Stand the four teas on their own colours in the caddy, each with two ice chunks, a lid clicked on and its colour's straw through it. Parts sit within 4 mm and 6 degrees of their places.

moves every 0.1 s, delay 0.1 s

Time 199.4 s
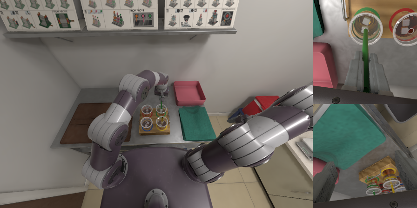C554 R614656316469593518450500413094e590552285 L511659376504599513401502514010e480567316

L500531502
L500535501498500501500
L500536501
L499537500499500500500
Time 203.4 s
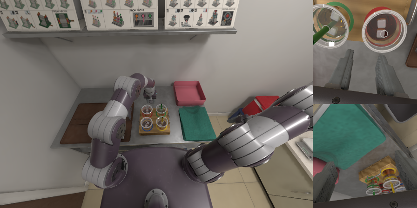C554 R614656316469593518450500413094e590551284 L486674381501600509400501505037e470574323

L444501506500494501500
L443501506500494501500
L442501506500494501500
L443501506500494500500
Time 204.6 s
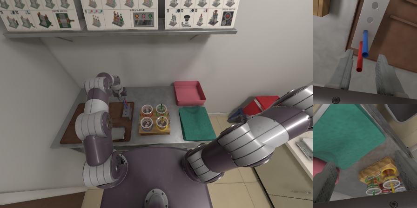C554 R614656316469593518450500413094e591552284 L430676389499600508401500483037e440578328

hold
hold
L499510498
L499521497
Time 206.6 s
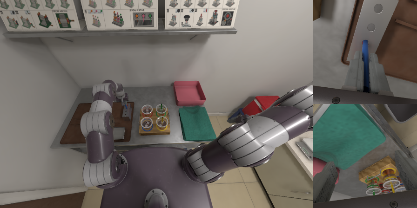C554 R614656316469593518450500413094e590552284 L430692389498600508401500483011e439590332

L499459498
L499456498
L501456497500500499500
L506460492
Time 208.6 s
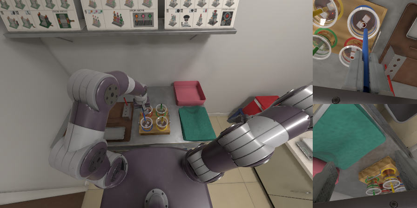C554 R614656316469593518450500413094e590552285 L478653345498600509401500483011e463546294

L500504498
hold
hold
hold
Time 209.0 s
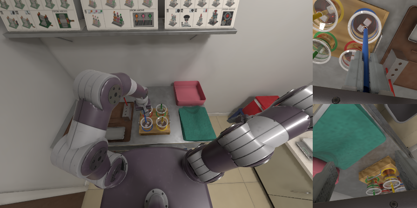C554 R614656316469593518450500413094e590552284 L479656344499600509401500483011e464547295

hold
L501501500
L502503500
L501510500
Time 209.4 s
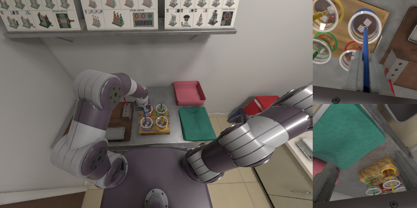C554 R614656316469593518450500413094e590552285 L480656345499600509401500483011e464547296

L500519500
L499529499
L499536499
L499541500
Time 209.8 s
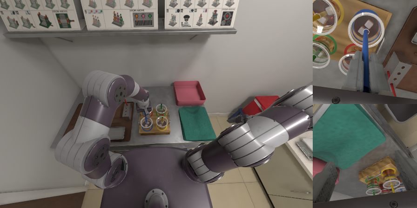C554 R614656316469593518450500413094e590552285 L480664345499600508401500483011e466552301

L499542500
L498542499
L498539499
L499530500
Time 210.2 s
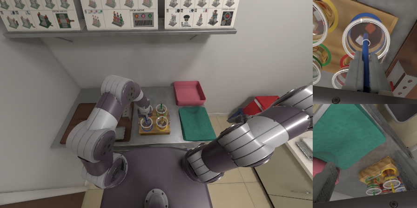C554 R614656316469593518450500413094e590552284 L480682345498600508401500483011e470563310

L499520499
L499510499
hold
hold
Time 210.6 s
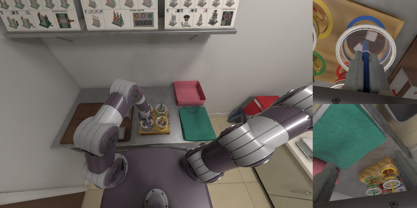C554 R614656316469593518450500413094e590552285 L480692345499600508401500483011e471570314

hold
hold
hold
hold
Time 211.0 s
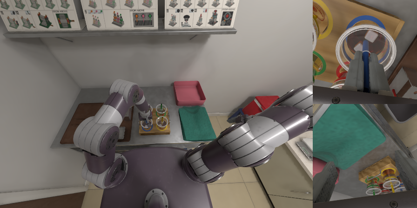C554 R614656316469593518450500413094e590552285 L480692345498600509401500483011e471571314

hold
hold
hold
hold
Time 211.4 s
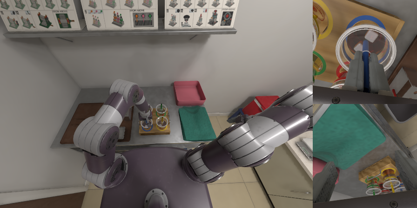C554 R614656316469593518450500413094e590552285 L480692345498600509401500483011e471571314

hold
hold
L499499499
hold
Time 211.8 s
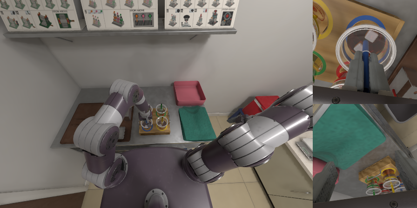C554 R614656316469593518450500413094e590552285 L480692345498600509401500483011e471571314

hold
hold
L499499499500500500527
hold
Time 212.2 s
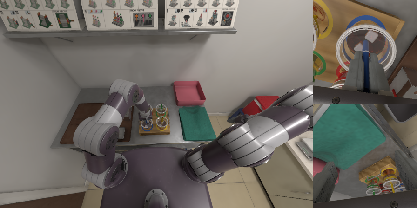C554 R614656316469593518450500413094e590552285 L480692345499600509401500483011e471570314

hold
L499500499
L499495499
L499484499
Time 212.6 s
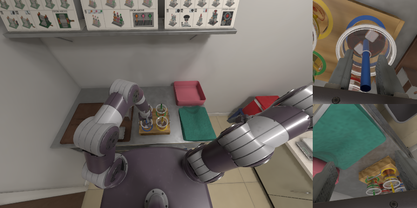C554 R614656316469593518450500413094e590552285 L480692345498600508401500483038e471571314

L499472498
L499463498
L497462500
L493472504500500500500
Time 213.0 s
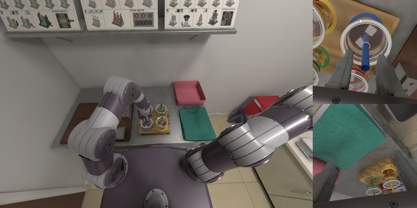C554 R614656316469593518450500413094e590552284 L480681345499600509401500483038e469562309

L488484509
L484493515
L478499521
L470501527501500500500
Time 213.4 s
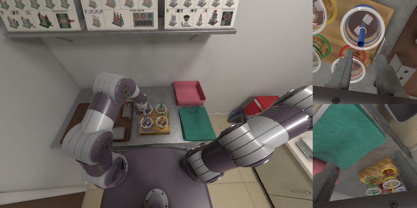C554 R614656316469593518450500413094e590552285 L476673349499600509401500483038e465558308

L464501533
L461501536501501501500
L460501537
L460501537502500501500
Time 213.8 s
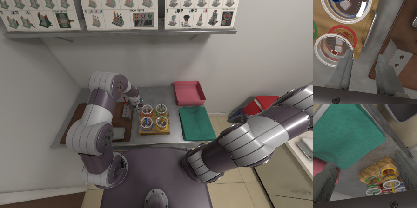C554 R614656316469593518450500413094e590552285 L462674363499600509401501484038e457562315

L459502537
L459502536
L460501536502500501500
L461501536
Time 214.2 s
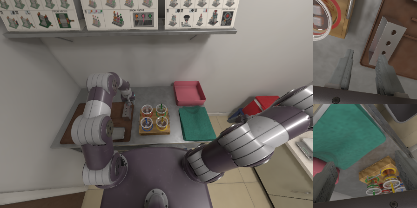C554 R614656316469593518450500413094e590552284 L446675379499599510401501484038e448570323

L465501532
L472501525
L481500517502500501500
L491499507
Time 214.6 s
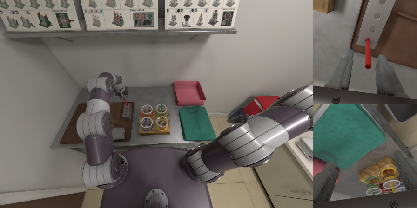C554 R614656316469593518450500413094e590552284 L432676392499599511401501484038e441580329

hold
hold
hold
L499510503499500500500
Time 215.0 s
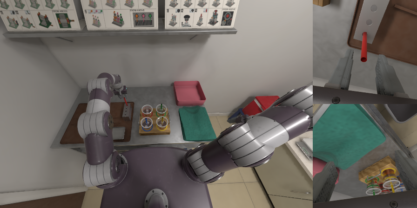C554 R614656316469593518450500413094e590552284 L430676395498599512401500484038e440581330

L498521507
L498530507499500499500
L499533505499500499500
L499529502499500500500
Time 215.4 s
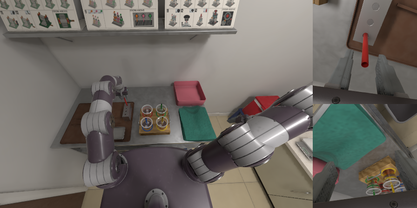C554 R614656316469593518450500413094e590552284 L430684397499599510401500484038e439589333

L499523500499500500500
L500513499
hold
hold
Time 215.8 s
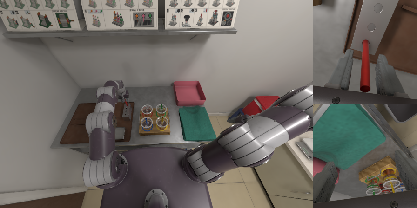C554 R614656316469593518450500413094e590552284 L430694398499600508401500484038e439599335

L499499499501500500472
hold
hold
hold
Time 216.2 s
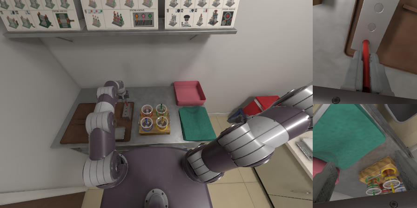C554 R614656316469593518450500413094e590552284 L430694398499600509401500484011e439599335

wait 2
L499486499
L499471499
L499460498
L500455495501500500500
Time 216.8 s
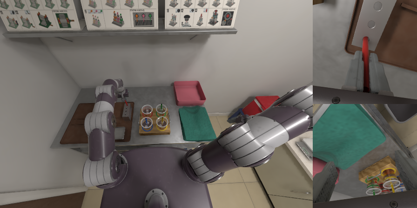C554 R614656316469593518450500413094e590552284 L430688398499600509401500484011e439594334

L501452494502500500500
L504453493502500500500
L515457491
L528462488
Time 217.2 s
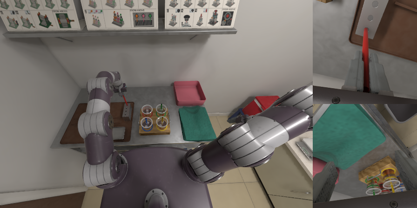C554 R614656316469593518450500413094e590552284 L430669396498599512401500484011e440578329

L540467485
L546471482498500500500
L549478480
L551485479498500499500
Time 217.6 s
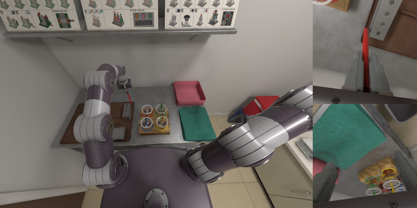C554 R614656316469593518450500413094e590552284 L446655391498599512401500484011e449565322

L552492478498500499500
L551497478498500499500
L546500479
L539503481
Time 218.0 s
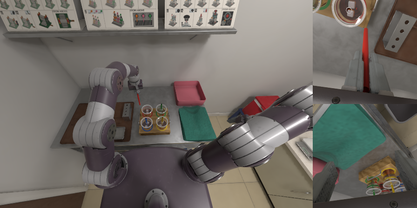C554 R614656316469593518450500413094e590552284 L467651382498599510401500484011e459559316

L526509487499500499500
L513515493
L503512497
hold
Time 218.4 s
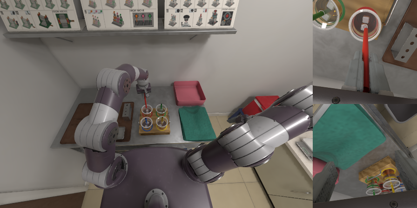C554 R614656316469593518450500413094e590552285 L479654377498600509401500484011e465560315

L499500499
hold
hold
hold
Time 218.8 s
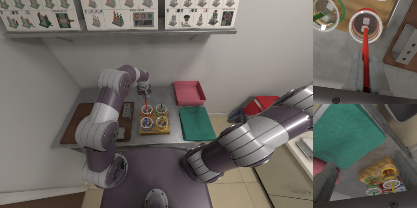C554 R614656316469593518450500413094e590552284 L480656377499600509401500484011e466560315

L499500499
L500503499
L500510499
L499519499
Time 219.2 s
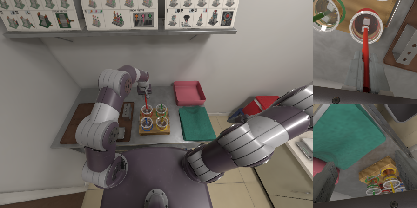C554 R614656316469593518450500413094e590552284 L480657377499600509401500484011e466560316

L499529499
L499536500500500500500
L499541499
L498543499
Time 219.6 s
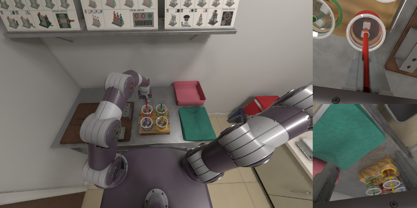C554 R614656316469593518450500413094e590552284 L480671377498600508401500484011e467567320

L498541499
L499539499
L499530499
L499521499
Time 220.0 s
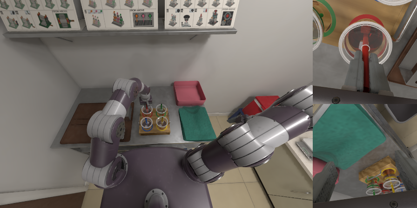C554 R614656316469593518450500413094e590552284 L480688377498600508401500484011e468579325

L499511499
hold
L499500498
hold
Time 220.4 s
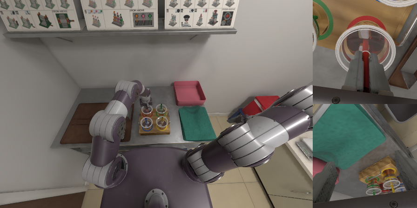C554 R614656316469593518450500413094e590552284 L480692377498600509401500484011e468583327

hold
hold
hold
hold
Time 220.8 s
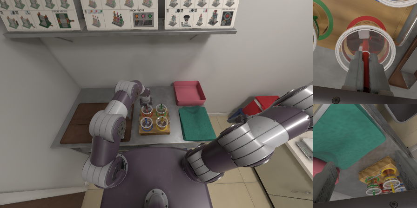C554 R614656316469593518450500413094e590552284 L480692377498600509401500484011e468583327

hold
hold
hold
hold
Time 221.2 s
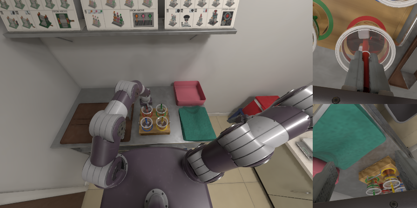C554 R614656316469593518450500413094e590552284 L480692377498600509401500484011e468583327

hold
hold
hold
hold
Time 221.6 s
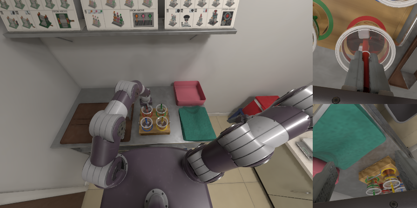C554 R614656316469593518450500413094e590552284 L480692377498600509401500484011e468583327

hold
hold
hold
hold
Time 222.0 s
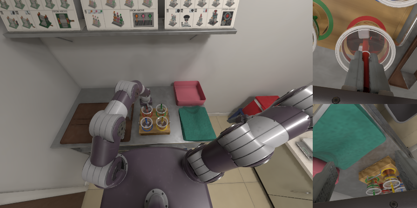C554 R614656316469593518450500413094e590552284 L480692377498600509401500484011e468583327

hold
L499500499500500500527
hold
hold
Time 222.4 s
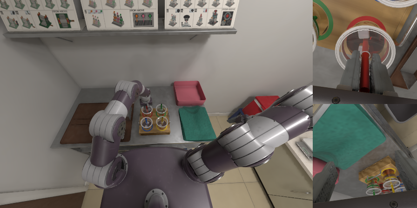C554 R614656316469593518450500413094e590552284 L479692377498600509401500484034e468583327

hold
L499498499
L499489499
L499476499
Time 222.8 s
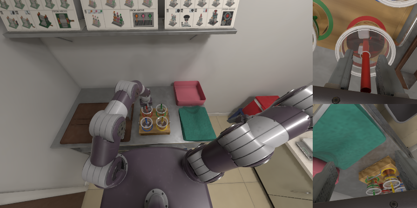C554 R614656316469593518450500413094e590552284 L479692377498600509401500484038e469583327

L499464499
L498459498
L495465495499501500500
L489476492
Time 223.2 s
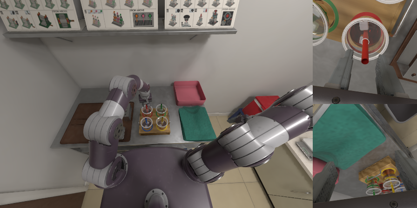C554 R614656316469593518450500413094e590552284 L479677376499600509401500484038e467573323

L483486489498501500500
L479493485498502500500
L471495480498503500500
L463494474498503500500
